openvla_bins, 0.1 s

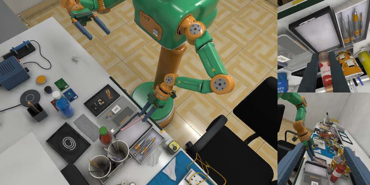R -164 -240 884, 65 71 -26, -68 41 -60, 80. L 19 113 997, -52 73 45, 51 69 -52, 20. Camera 1030, 4 -46 -89

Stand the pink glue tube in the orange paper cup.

128 128 128 128 128 128 255 126 127 118 116 149 139 48
